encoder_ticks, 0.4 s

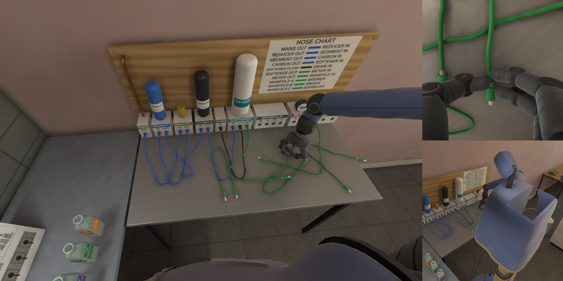R joints 80 63 -115 97 -56 -12 81, 656 -538 19, 4 -4 -100, 76 65 0, 3, tips 0 -15 158, 15 6 160, -15 14 160. Torso joints 930. Base. Head -9 51. Camera 132 -22 889, 62 -9 -78, -16 -99 -1
2955,2767,741,3148,1413,1916,2970,3,0,-15,158,15,6,160,-15,14,160,930,0,0,2048,1946,2629

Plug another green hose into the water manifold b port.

2965,2774,748,3159,1395,1918,2974,0,0,-5,153,15,-3,155,-15,6,157,929,0,0,2048,1947,2629
